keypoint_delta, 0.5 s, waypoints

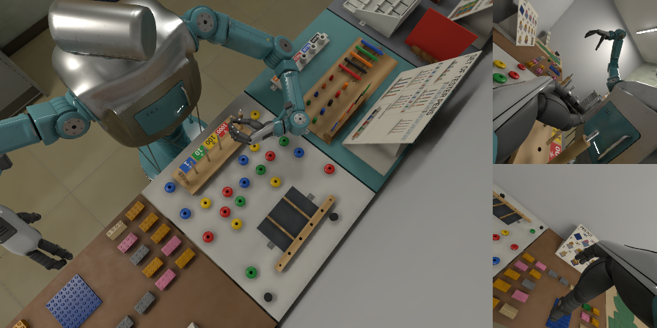R -415 664 47, 0 100 0, 68 0 -73, 96, tips 15 -12 123, 21 106 124, 4 106 125. L -38 911 431, -90 0 43, 43 0 90, 3, tips 16 -37 124, 22 -55 125, 4 -55 125. Base. Camera 1882, 1 95 31, 100 -1 0

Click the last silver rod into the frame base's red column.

R500500500 L499507501497502497501502505t502487496i498508497m500504498
